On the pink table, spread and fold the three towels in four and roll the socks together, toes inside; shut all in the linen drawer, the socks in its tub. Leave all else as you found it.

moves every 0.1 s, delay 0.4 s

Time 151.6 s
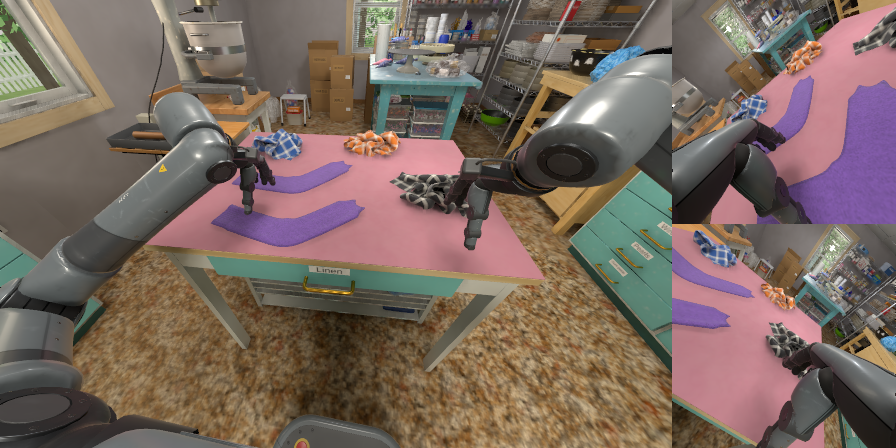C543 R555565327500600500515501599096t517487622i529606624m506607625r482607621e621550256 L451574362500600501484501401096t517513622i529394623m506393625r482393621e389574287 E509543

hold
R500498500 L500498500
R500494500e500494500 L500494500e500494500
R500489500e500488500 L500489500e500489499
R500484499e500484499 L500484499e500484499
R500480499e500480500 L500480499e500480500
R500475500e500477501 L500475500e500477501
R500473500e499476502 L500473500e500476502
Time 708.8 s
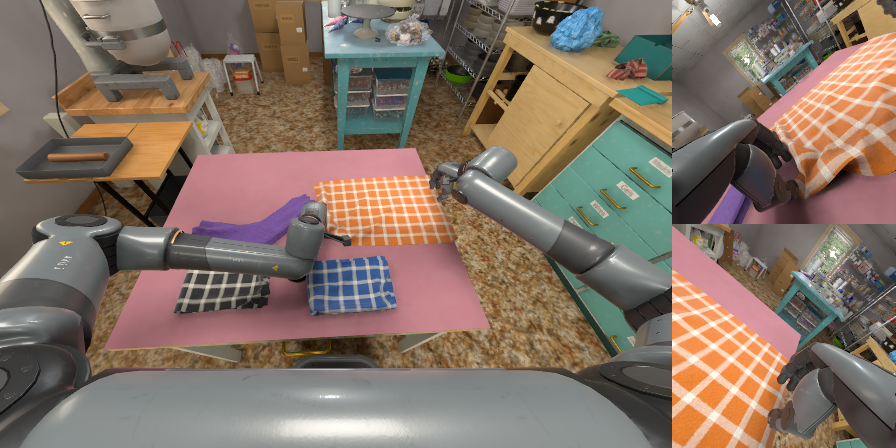C554 R577625376500600504494496600035t517521623i526572624m506573624r485573621e614575266 L485635350499597522499522403027t517474623i526430625m506430624r485430621e399572294 E500554

L496503492
L496503492t498508501
L496503492
L497503491t498508501
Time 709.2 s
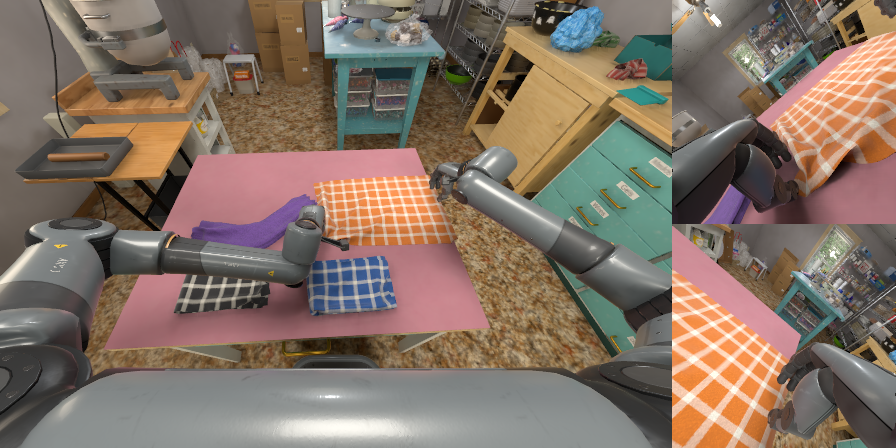C554 R577625376500600504494496600035t517521623i526572624m506573624r485573621e614575266 L484635347499597523499523403027t517474623i526430625m506430624r485430621e398572293 E500554

L497503491
L498503492t499509502
L498504492
L499504491
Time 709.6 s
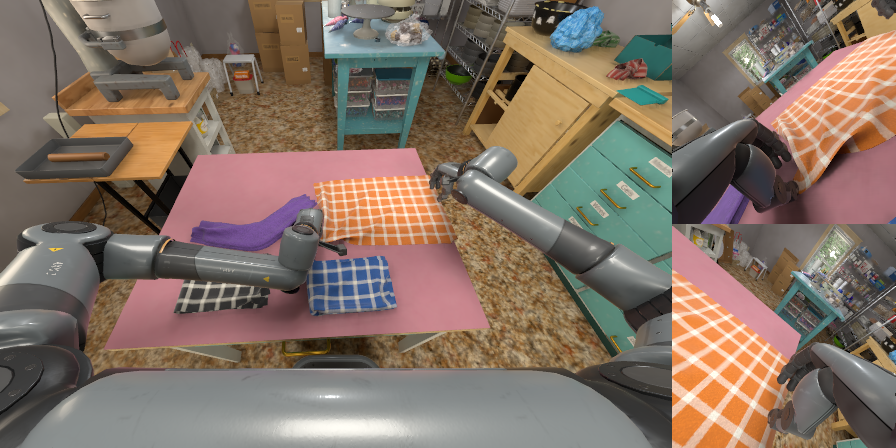C554 R577625376500600504494496600035t517521623i526572624m506573624r485573621e614575266 L483635344500597523499523403028t517475623i526430625m506430624r485430621e396573291 E500554

L499504490t499510501
L499504492t499511501
Lt499512501
hold
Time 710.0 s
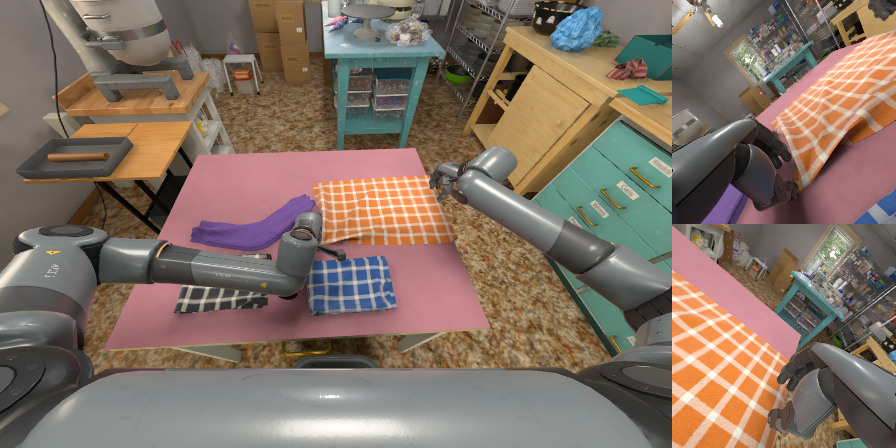C554 R577625376500600504494496600035t517521623i526572624m506573624r485573621e614575266 L482635341500597523499523403027t517474624i526430625m506430624r485430621e395573290 E500554

hold
L499500499t500512501
L499496499
L500490500t500510500
L501484503t500501500i500499500m500499501r500499500
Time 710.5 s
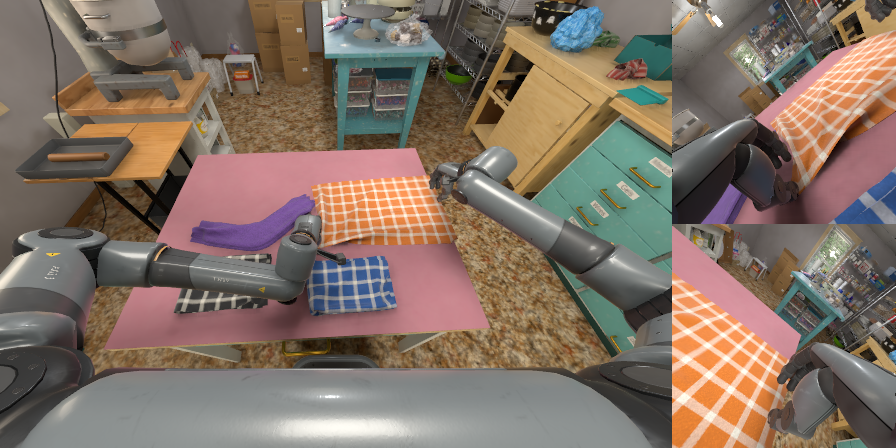C554 R577625376500600504494496600035t517521623i526572624m506573624r485573621e614575266 L482635339499597523499523403028t516475624i526430625m506430624r485430621e395573290 E500554

L501482508499499499500t500494499m500499500
L502482512497499499500i500498500m500498500r500498500
L503485516495499500500e504487511
L503488518495498500500i500498500m500498500
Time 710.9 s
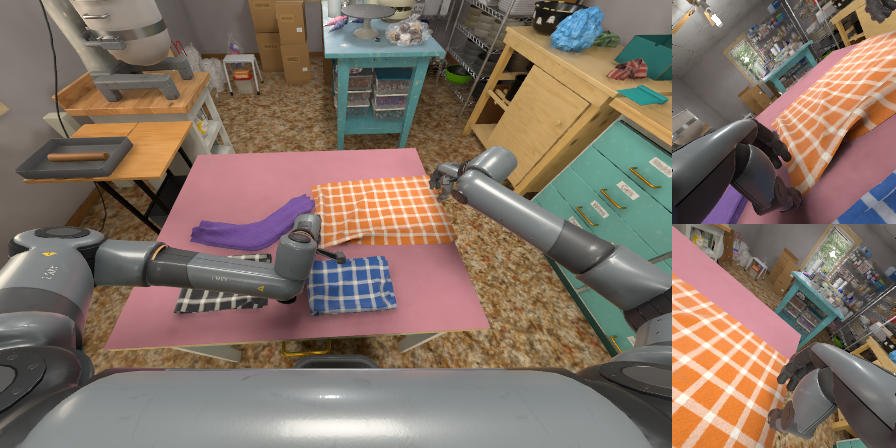C554 R577625376500600504494496600035t517521623i526572624m506573624r485573621e614575266 L482632339499597522499522403040t516486624i526430625m506430624r485430621e394572290 E500554

L503491518495498500500r500499500
L503493516495498500500
L503495512497499500500
L502497508498499500500
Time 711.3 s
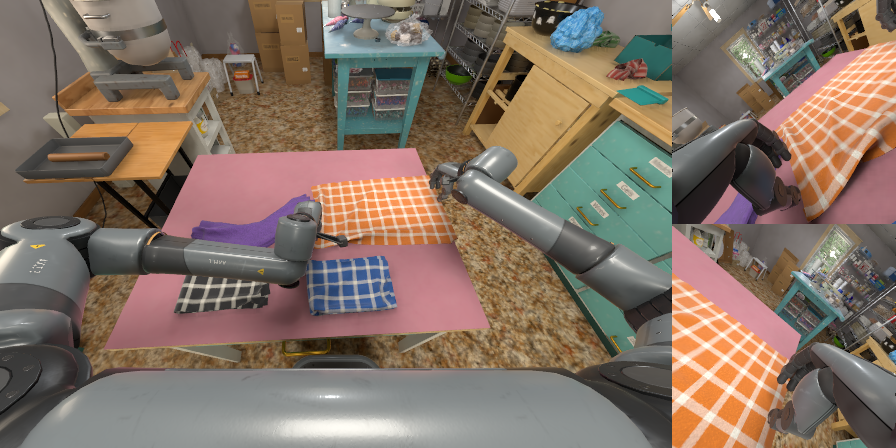C554 R577625376500600504494496600035t517521623i526572624m506573624r485573621e614575266 L483624345500599517501517401035t516480624i526428625m506428625r485428621e396567294 E500554

hold
hold
L500500500
hold
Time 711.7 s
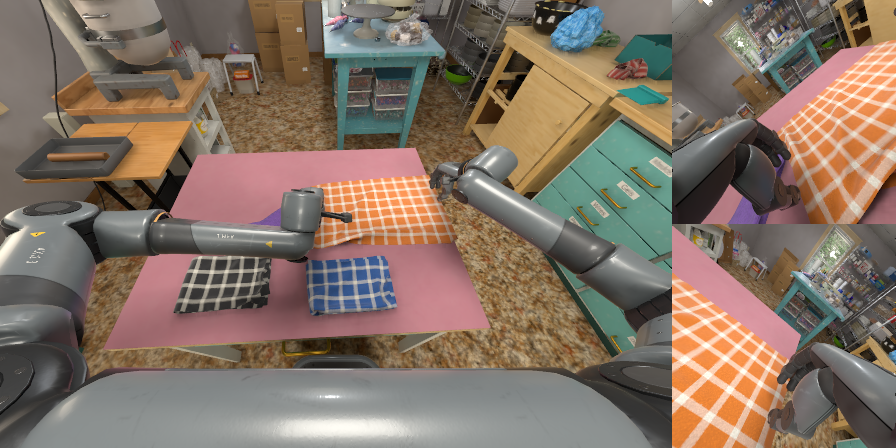C554 R577625376500600504494496600035t517521623i526572624m506573624r485573621e614575266 L485622351500599511503511401036t516480623i526427625m506427625r485427621e398566297 E500554

L500500501
L500500505499499499500
L501500510498499499500
L502501515497498500500
L503502520497497500500
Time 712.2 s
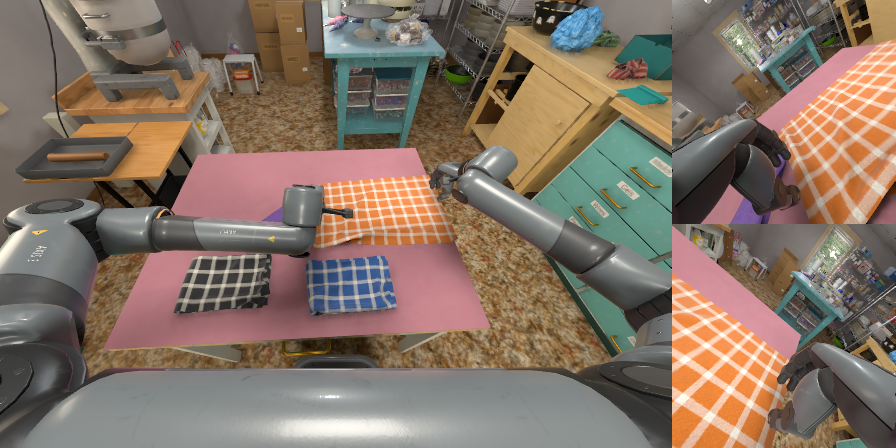C554 R577625376500600504494496600035t517521623i526572624m506573624r485573621e614575266 L485622352499599510504510401036t516480623i526427625m506427625r485427621e399566297 E500554

L504503523498498500500e513497510
L505504524498498500500
L505507521
L505509517
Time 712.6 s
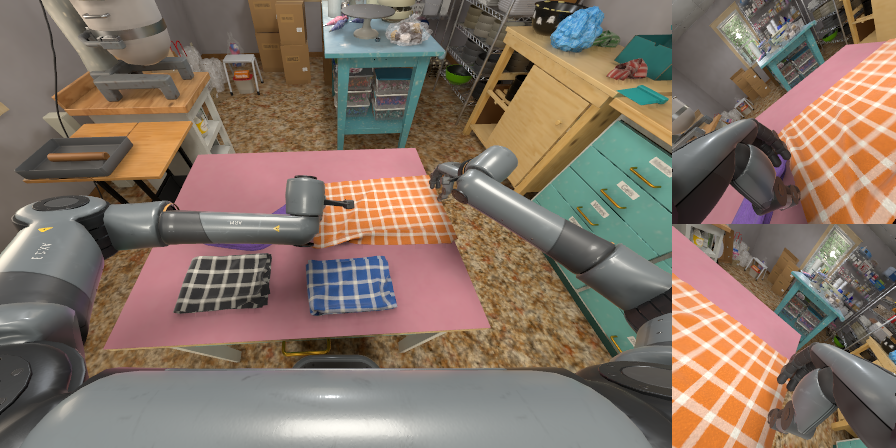C554 R577625376500600504494496600035t517521623i526572624m506573624r485573621e614575266 L486622358500600506507506400036t516480623i526427625m506427625r485427621e402566299 E500554

L504509511
L503508505
L500505502
hold
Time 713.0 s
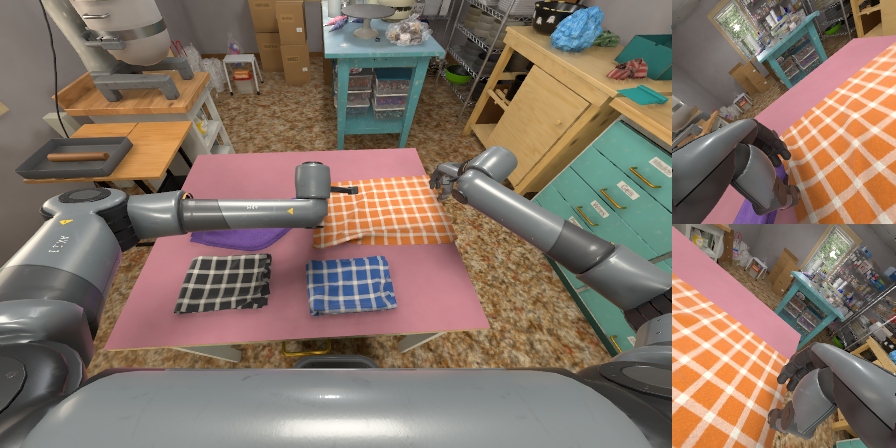C554 R577625376500600504494496600035t517521623i526572624m506573624r485573621e614575266 L488625367500600504509504400036t516480623i526427625m506427625r485427621e408566303 E500554

L500500500
hold
R500501500 L501501500
R499508501500499500500 L502506498
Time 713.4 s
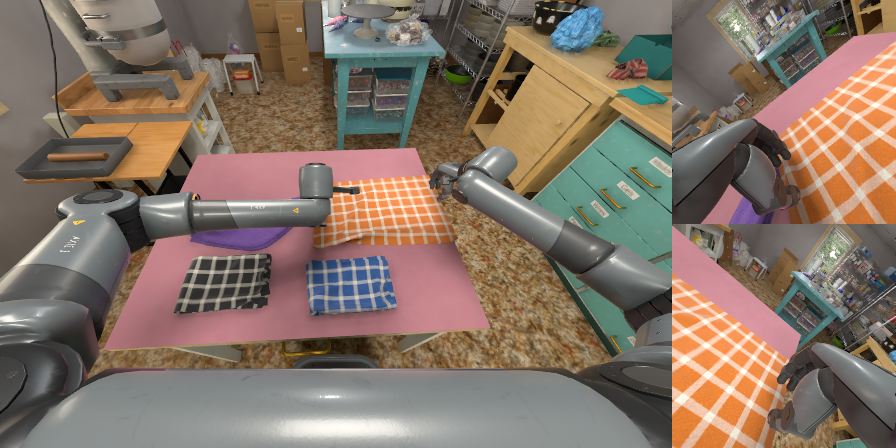C554 R577625376500600504494496600035t517521623i526572624m506573624r485573621e614575266 L489628369500600504509504400036t516480623i526427625m506427625r485427621e409567303 E500554

R499516501 L503512497
R499519502500499500500 L503515497
R498520502500499500500 L503515498
R498517502500499500500 L503514498
R499514501500499500500 L502511498
R499510501 L501509498
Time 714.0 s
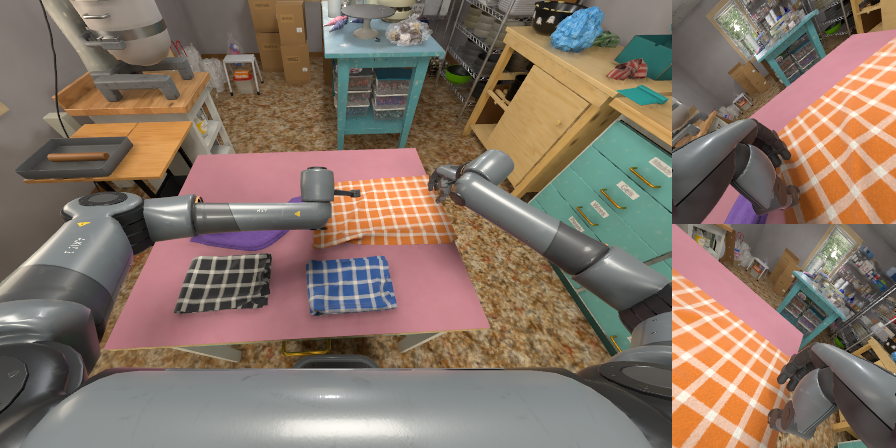C554 R577630377500600504493496600035t517521623i526572624m506573624r485573621e613577267 L490631368500600504509504400036t516480623i526427625m506427625r485427621e410570303 E500554

R500509500 L501509498
L501507499t502501501
R500507501 L500506501
Rt501500501 L500506501
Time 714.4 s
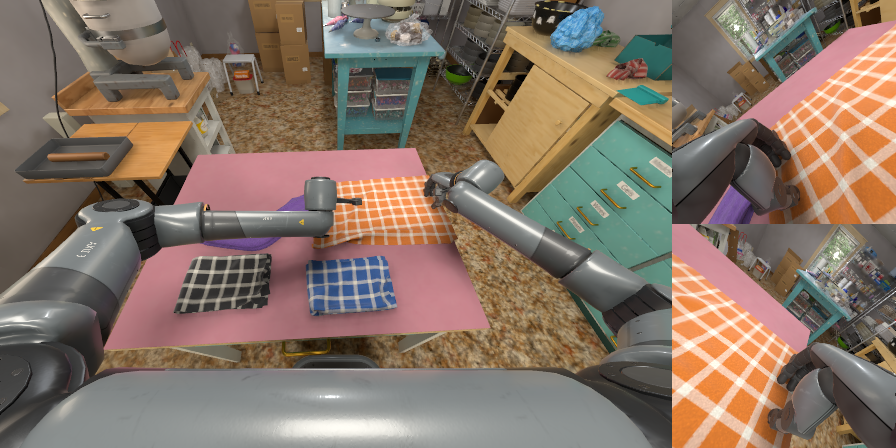C554 R576636378500600504491496600036t516520623i526572624m506573624r485573621e611580268 L491636368500600504509504400036t516479623i526427625m506427625r485427621e412572303 E500554

R501506500 Lt503503501
Rt502501501 L500505500
R500505500
L501505500
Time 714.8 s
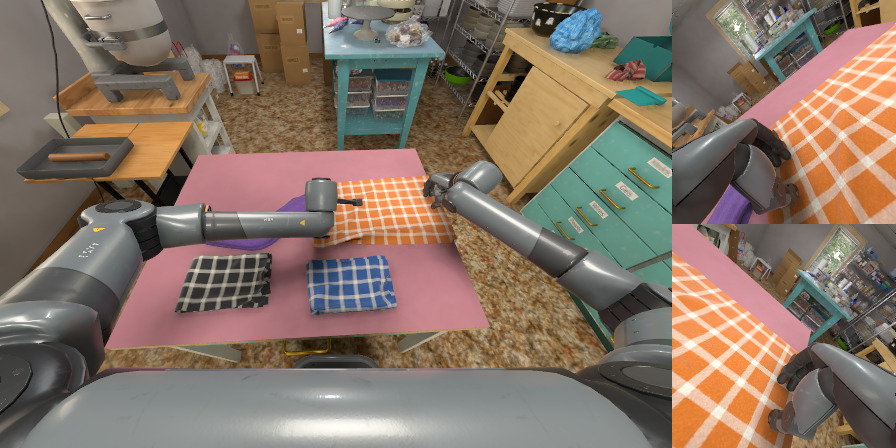C554 R576636379500600504491496600036t516520623i526572624m506573624r485573621e611580269 L491636368500600504509504400034t515478623i526427625m506427625r485427621e412572303 E500554

Lt503503501
hold
Rt502500500 Lt503504500
Rt502502500i500498500m500498500r500498500 Lt502500500i500502500m500502500r500502500
Rt501507499m500499500r500495500 Lt501496499i500503499r501506500
Rt502513497i500495499m500497499 L501504500t501490499i500506499
Rt502518496i499492498m500496499r500496500 Lt502484497i499508498m500503499
R501504501t502519495i499492498m500496499 Lt503482496i499509498m500504499r500502500
Rt502521493i499489497m500494498r500498500 L500504501t503479493i499511497m500507498r500503500
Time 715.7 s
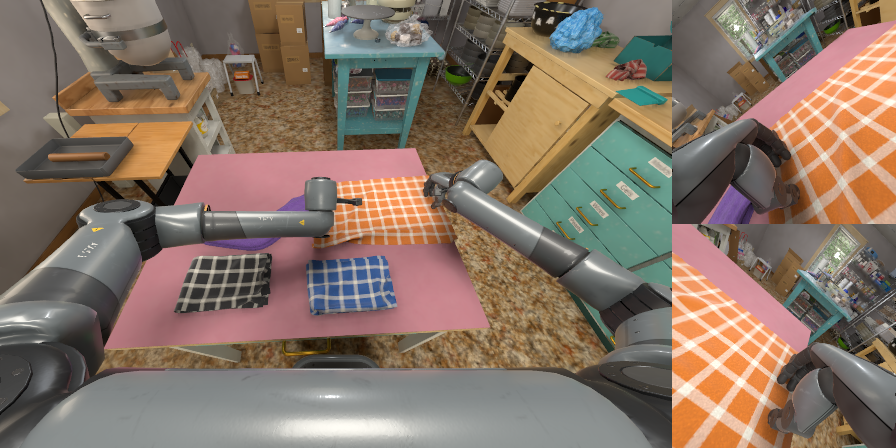C554 R576636378500600504491496600034t516521624i526571624m506572624r485572621e611580268 L491636368500600504509504400034t516478623i526428625m506428625r485428621e412572303 E500554

R500502501t501513496i499493498m500495499r500497500 Lt501488496i499507499r500503500
R500502500t500503500i500497500r500497500 L500503499t500498500i500502500m500504500r500504500
R500503499t500495503i500500501m500499501r500496500 Lt499505503i500499501m500501501r500504500
Rt499493503i500501501r500496500 L500503499t499506503i500498501
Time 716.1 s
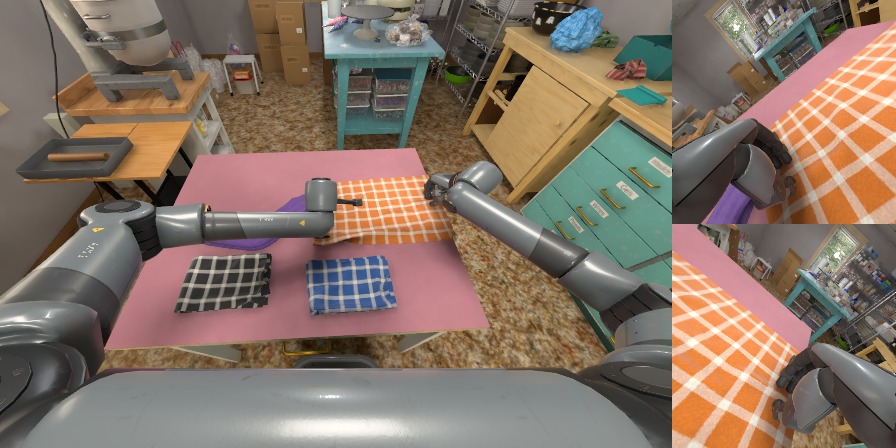C554 R576636378500600504491496600010t518539620i525563623m506567623r486567621e611580268 L491636367500600504509504400011t518462620i525438623m506432623r486433621e412573302 E500554

Rt499493503i500502501m500500501 L500504500t499506503r500503500
R500505500t499494502r500498500 Lt500506502i500498501
Rt499494502i500503502m500501501 L499505499m500500501
Rt499493502r500501500 Lt499507502i500497501r500499500
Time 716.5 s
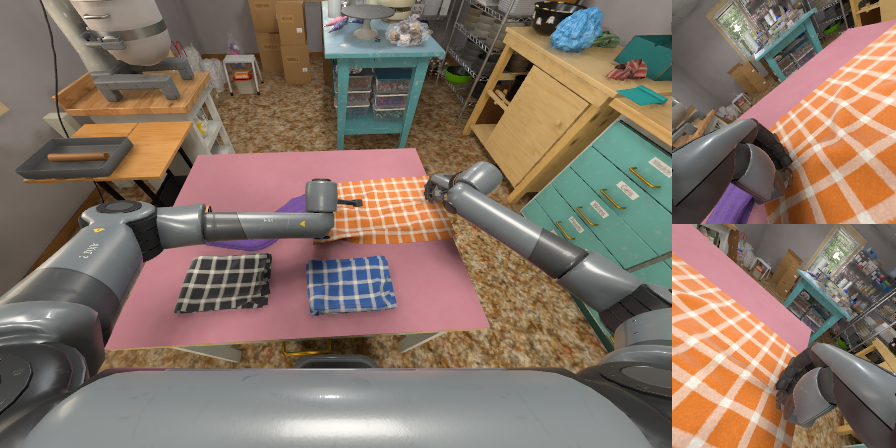C554 R576637378500600505492495600002t518543619i525560622m506563623r486563621e611580268 L491637368500600505509505401004t518459620i525441623m506435623r486438621e412573303 E500554

R500505499t499491503i500504502m500500501r500503500 Lt499509503i500497502r500497500
Rt500496502m500501501r500499500 L500505500t499505502i500497501m500499501r500500499
Rt500502500i500501500m500499500 Lt500500501i500499500m500500501r500501500
R500505500t501505499i500498499m500498499r500497500 Lt500497500i500501500m500501500r500502500
Rt501506498i500497499m500497499 Lt500496499i500503499m500502499
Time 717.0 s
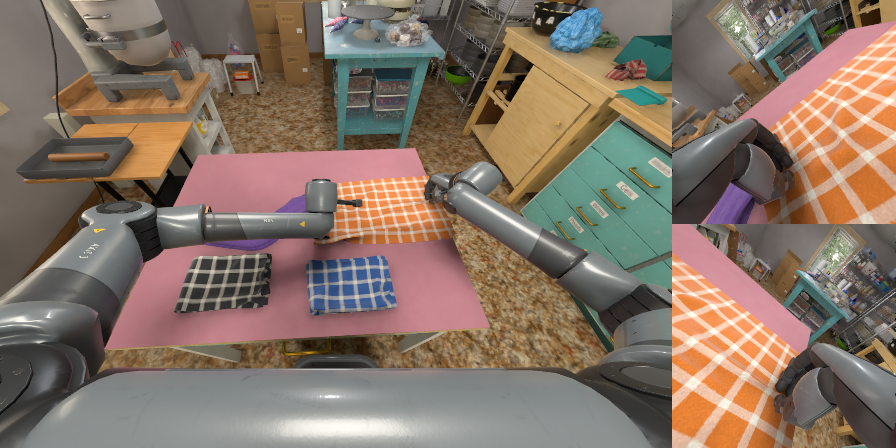C554 R576636379500600505492495600007t517538621i525559623m506563624r486561621e611581268 L491636368500600505509505401007t518461621i525439623m506436624r486440621e412573303 E500554

Rt502513495i499492498m500495498 L500505500t501489496i499507498m500505499r500502500
Rt502518492i499489496m500494498r500499500 L499504500t502483493i499510497m500506498
Rt502520490i499487495m500494498 Lt503477488i499513495m500508497
R500505499t503520490i499486495m500495498r500499500 L499504500t503477488i499514494r500501500
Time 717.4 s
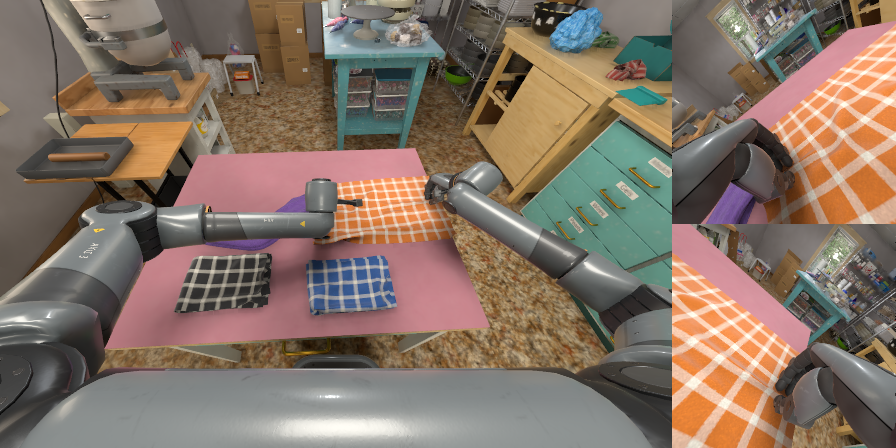C554 R577636379500600505492495600005t517540621i525560623m506562624r486559621e611581268 L491636368500600505509505401006t518460622i525440624m506436624r486440621e412573303 E500554

Rm500495498r500498500 Lr500501500
Rt504519490i499485494 Li499515494m500504499
R500505499t504519490m500494498r500498500 Lt504478489r500501500
Rt504520490i499484494 L499505500r500501500
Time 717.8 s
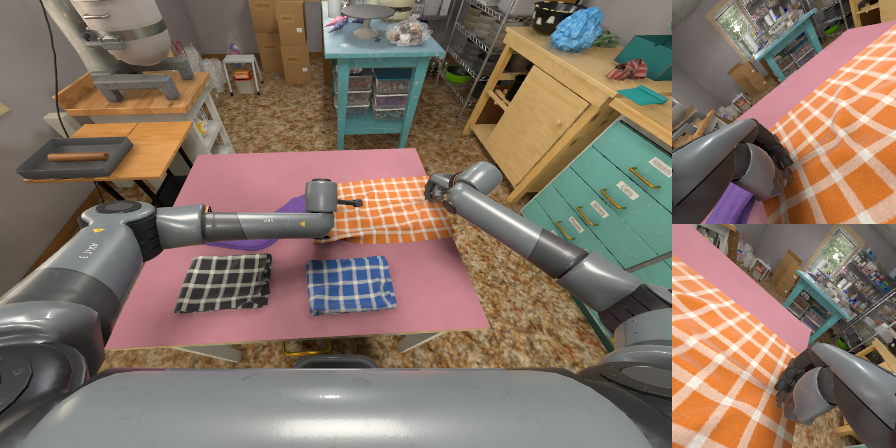C554 R576636379500600505492495600000t517547619i525558623m506558622r486558621e611581268 L491637367500600505509504400000t517455620i524443623m506442622r486442621e412573302 E500554

Rm500494498r500499500 Li499516494m500505498r500502500
Rm500493498r500499500 Li499517494m500506498
Rt504520489i499483493r500498500 Lt505478488
Rt504521488 L499505500r500501500
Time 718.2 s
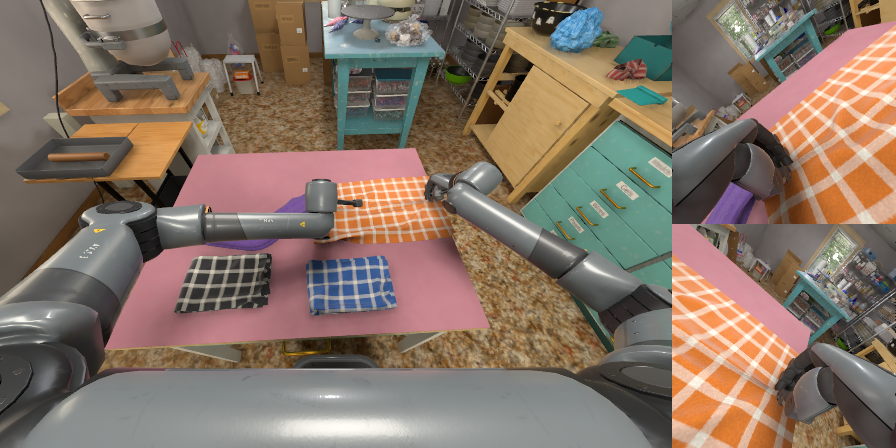C554 R576636379500600505492495600000t517548619i525558623m506557623r487556621e611581268 L491637368500600505509505401000t516453620i525442623m506442622r487444621e412573303 E500554

Rm500493497 L499505500t505477488i499517493m500506498
Lr500501500
Ri499483493 Li499518493
Lt505476487m500507497r500501500
hold
L499505500
R500505499 L499504500
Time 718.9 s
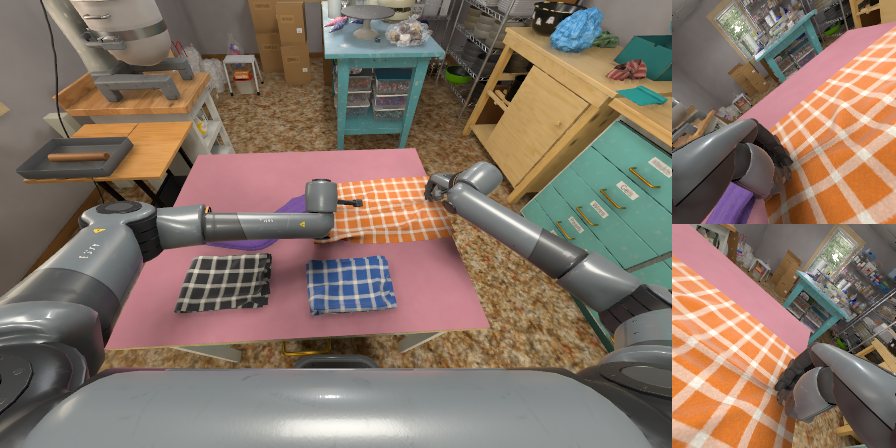C554 R576636379499600505492495600000t517548620i524557624m506557623r487554621e611581268 L491636368500600505509505401000t516454620i524443624m506443623r487446621e412573303 E500554

R500501499499499500500 L499500500
R501496499 L499495500499499501500
R501488500499498500500 L499487501499498501500m500507497r500501500
R501480500499498500500i499483493m500493497r500499500 L500480500499498500500i498518492
R501476499499498500500 L500477499
R501475498t504522488 L500475500500499501500
R500474499m500492497 L500474501e499487505
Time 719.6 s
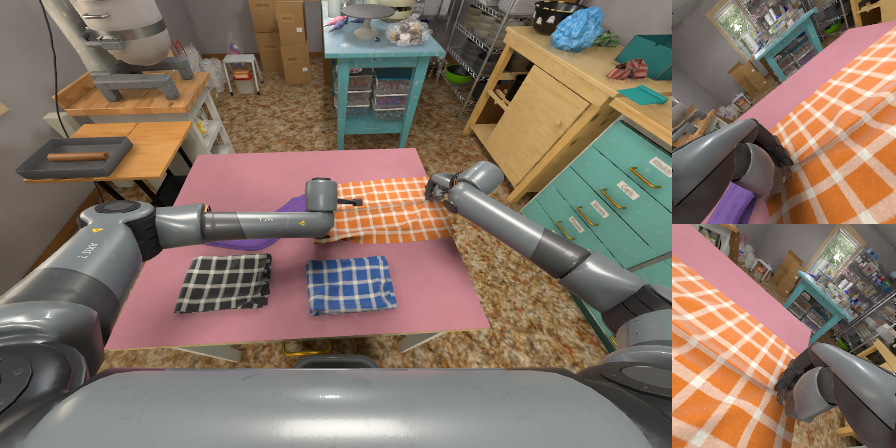C555 R577635378499600504490496599000t517548620i524557624m506556623r487554621e612579267 L491635367499600504510504401000t516454620i524443624m506443623r487446621e412572302 E500554

R500474498 L500475500e498486504
R500474498i499483493 L501474499499500500500
R500475497 L500474498t505475487
R500475496499501500500i499482492r500499500 L500475497
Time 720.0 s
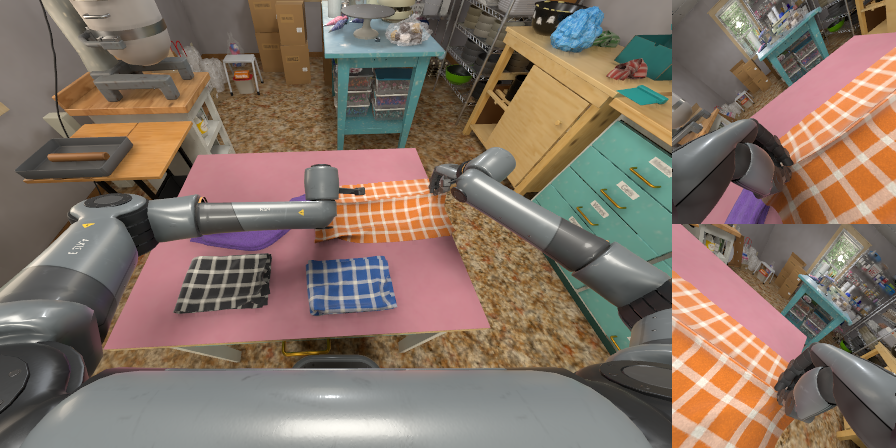C554 R577625377499600503488497599000t517548620i524557624m506556623r487553621e615574267 L491624367499600503512504401000t516454621i524443624m506443623r487447621e411568304 E500554

R500474495t505523488 L500476497500501500500
R500475494 L500476497499501500500i498519492
R500476492500501500500m500492496 L500476495499501500500m500508497e495488501
R500477489499502500500 L499477493499501500500e495487501
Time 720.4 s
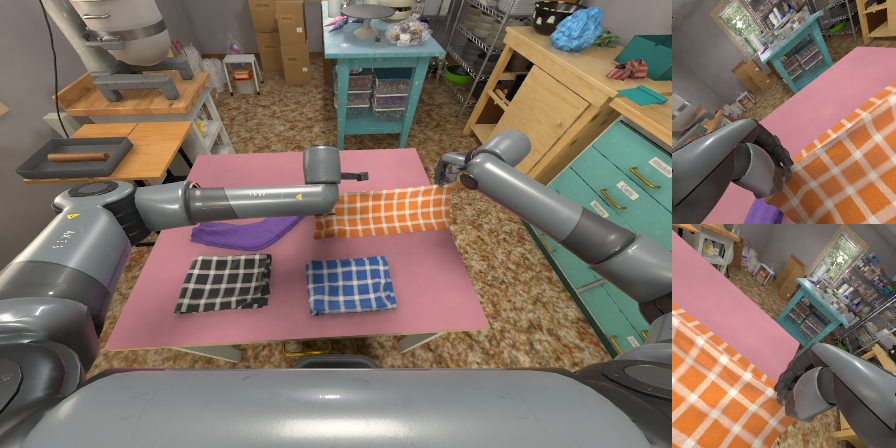C554 R577614376499600503488497599000t517548620i524556624m506556623r487553621e617569267 L491613366499600503512503401000t516453621i524442624m506443623r487447621e410563305 E500554

R500479486m500491496 L500478490499502500500t505475486
R500480485499501500500 L500480488499502500500r500501500
R500482482498502500500e507482489 L500483486498501500500i498520491
R500487479 L500487484498501500500
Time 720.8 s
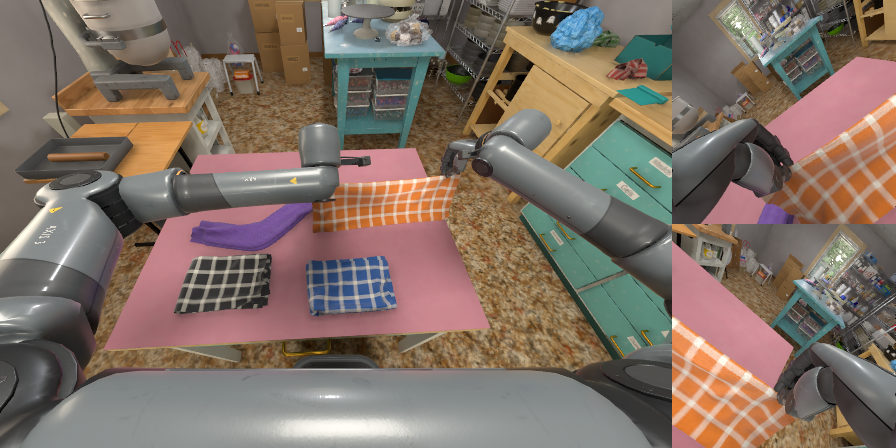C554 R577603373500600502490498599000t517548620i524557624m506556624r487552621e619563265 L491602364499600502510502401000t516453621i524442625m506443624r487447621e408558305 E500554

R501491478498501500500 L500491482498501500500
R501495476497501500500 L500496480497501500500
R500498476497502499500 L500498480497501500500
R500500475497502499500 L500499479497501500500
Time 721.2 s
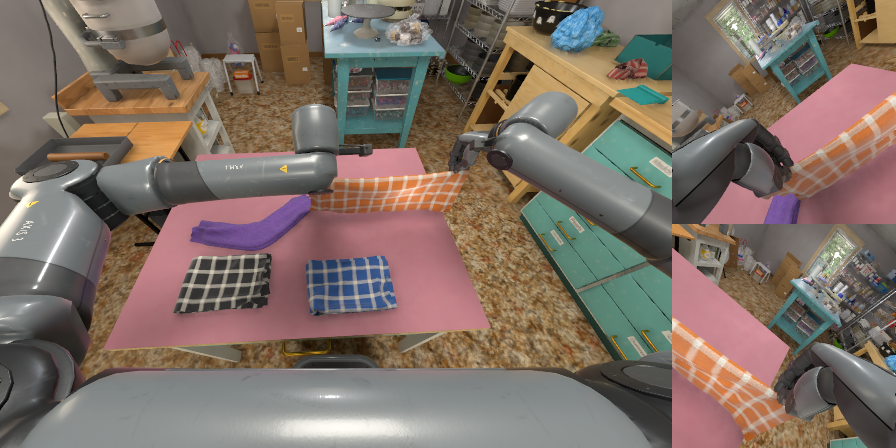C554 R577594365500600501492499600000t517548620i524557624m506556624r487552621e622556259 L491594359499600500508500400000t516453621i524443625m506443624r487448621e406555305 E500554

R500499475497501500500 L500500478497501500500
R500499478497500500500 L500500480497501500500
R500499481497500500500 L500500483498501500500
R500500486 L500500487498501500500e498497499
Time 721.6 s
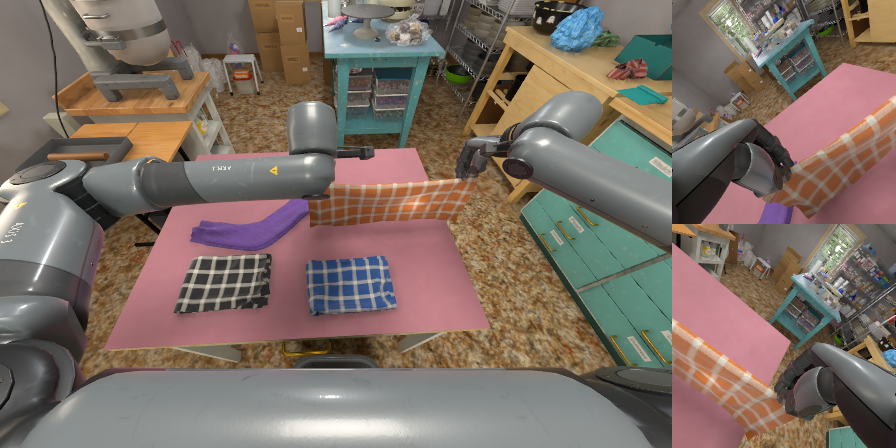C554 R577593355500600497494503600000t517548620i524557624m506556624r487552621e625549251 L491592350500600496506496400000t516453621i524443625m506443624r487448621e404555304 E500554

R499500490498500500500e500491493 L500500491
R500500495 L500500496
hold
hold
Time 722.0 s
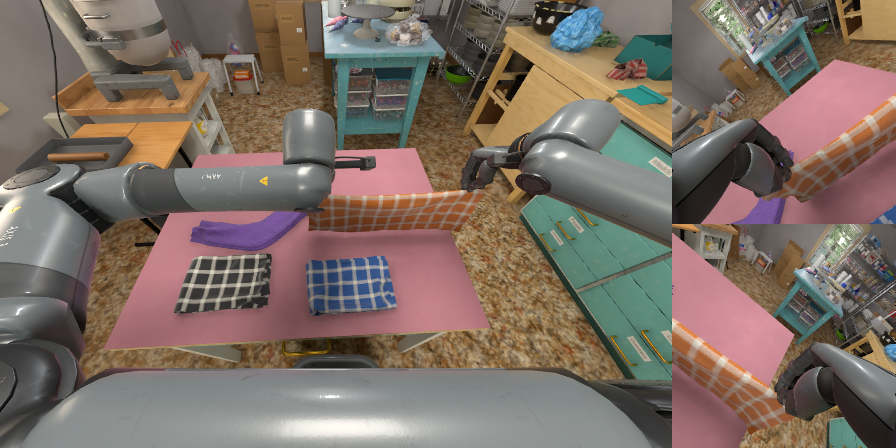C554 R577592345500600493495507600000t517548620i524557624m506556624r487552621e625542245 L491592341500600493505493400000t516453621i524443625m506443624r487448621e403555303 E500554

hold
hold
hold
hold
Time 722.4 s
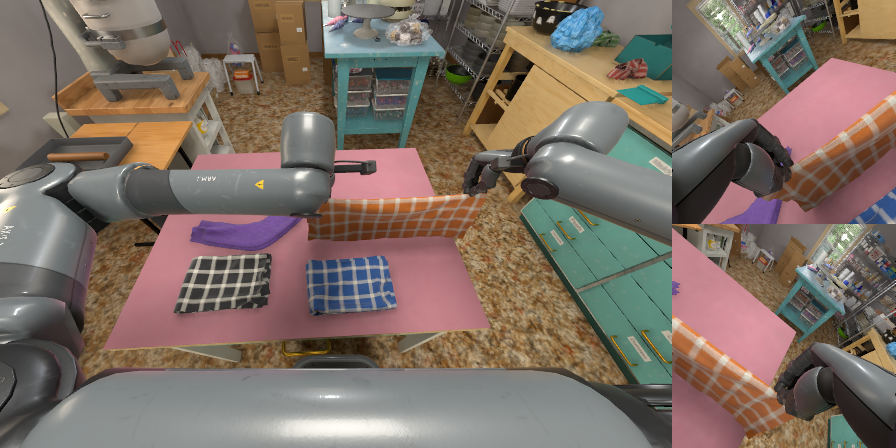C554 R577592343500600492495508600000t517548620i524557624m506556624r487552621e625540244 L491592340500600492504492400000t516453621i524443625m506443624r487448621e402555303 E500554

hold
hold
hold
hold
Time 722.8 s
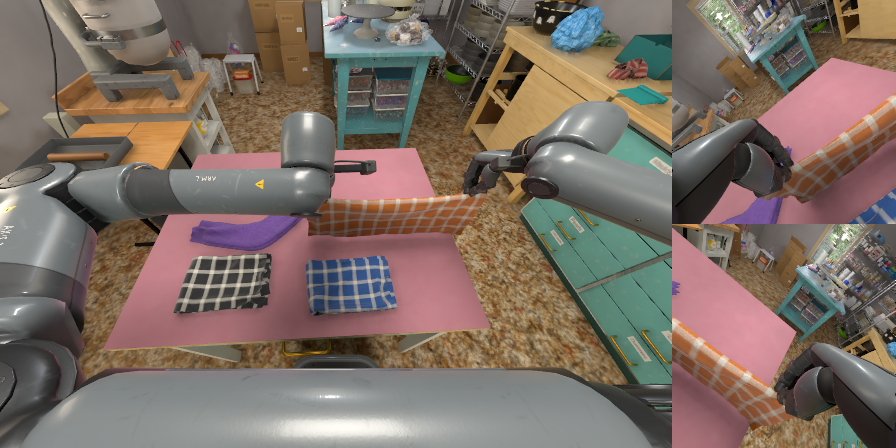C554 R577592343500600492495508600000t517548620i524557624m506556624r487552621e625540244 L491592340500600492504492400000t516453621i524443625m506443624r487448621e402555303 E500554

R500502497 L500502497499500500500
R501506495499501500500 L500505494
R501510493498501500500 L501510493498500500500
R501513494497500500500 L501513494498500500500
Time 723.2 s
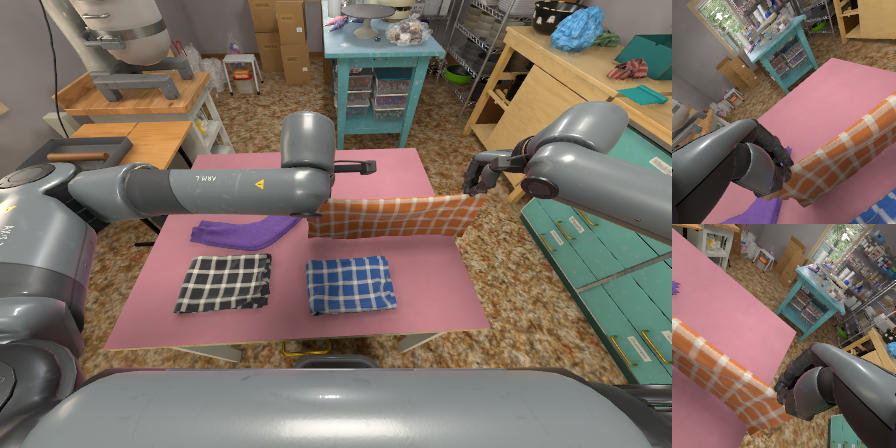C554 R577592343500600492495508600000t517548620i524557624m506556624r487552621e625540244 L491592340500600492504492400000t516453621i524443625m506443624r487448621e402555303 E500554

R502517498497500499500 L501517498497500499500
R501518503498500499500 L500520503497500499500
R500519508498500500500 L500519508498500500500
R500518511498500500500 L500518511498500500500
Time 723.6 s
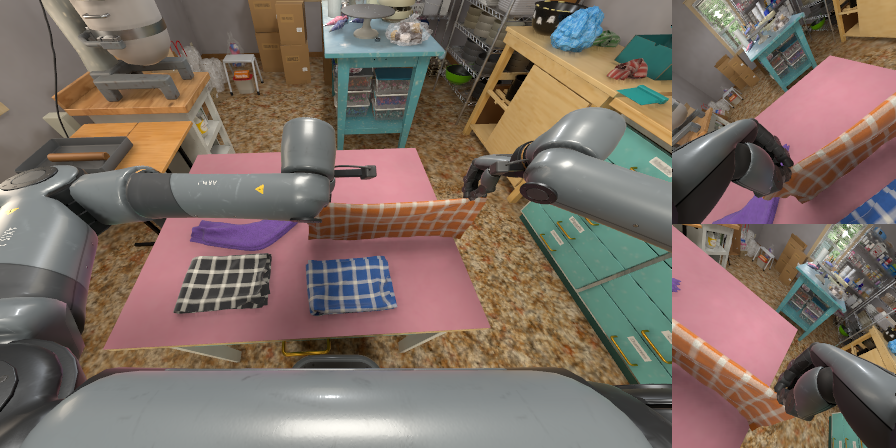C554 R577596341500599490496510599000t517548620i524557624m506556624r487552621e625542243 L491595337500599490504490401000t516453621i524443625m506443624r487448621e402557302 E500554

R500517512498500500500 L500517512498500500500
R500516513498500500500 L499516513498500500500
R500515515497500500500 L499514515498500500500
R500513516 L499513516497500500500
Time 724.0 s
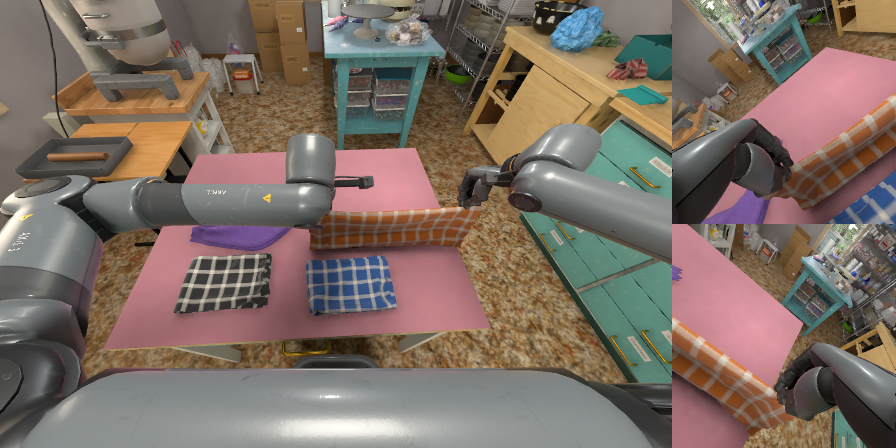C554 R578604343501599486496514599000t517548620i524557624m506556624r487552621e625547248 L491604339500599486504486401000t516453621i524443625m506443624r487448621e403561302 E500554

R500513517498500500500 L500513517e505500503
R500512517497500500500 L500512517498500499500
R500512517498500499500 L500512517497500499500
R499512517498500499500 L499512517
